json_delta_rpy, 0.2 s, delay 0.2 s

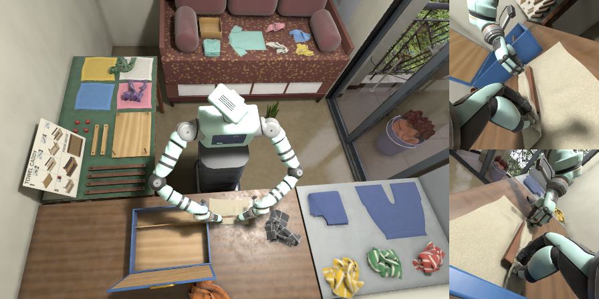R 467 -81 34, 0 0 -100, 26 96 0, 10, tips 13 27 104, 18 50 105, 4 50 105. L 469 73 34, 0 0 -100, -31 95 0, 10, tips 13 -28 104, 18 -50 106, 3 -51 105. Base. Camera 760 -206 1580, -44 13 -89, 10 99 9

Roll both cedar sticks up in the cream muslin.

{"right": {"position": {"x": -1.5, "y": 0.1, "z": 0.3}, "grip": 0.29, "middle": {"middle_x": 0.7, "middle_y": -2.3, "middle_z": 0.1}}, "left": {"position": {"x": -1.6, "y": 0.1, "z": 0.4}, "grip": 0.29, "thumb": {"thumb_x": 0.0, "thumb_y": -1.0, "thumb_z": -0.1}, "index": {"index_x": 0.4, "index_y": 4.8, "index_z": 0.6}}}
